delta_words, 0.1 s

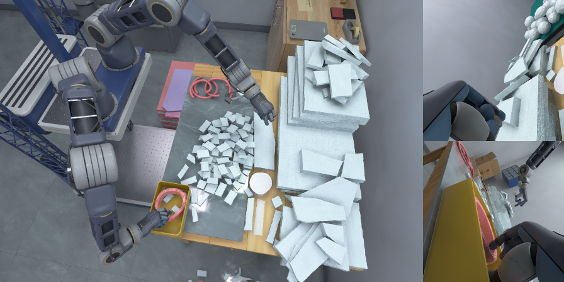R -194 917 179, 53 84 14, 55 -46 70, 23, tips 12 15 104, 13 65 105, 5 36 62, -9 34 55. L 192 758 499, 38 89 -24, -46 41 79, 0, tips 18 -37 68, 15 -40 104, 5 -37 62, -8 -34 55. Camera 972, -2 87 49, 100 2 0

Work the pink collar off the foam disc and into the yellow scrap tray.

R up 8 open 1t500500500i500499500m500500500r500499499 L right 0t500500500i499499501m500500500r500500500
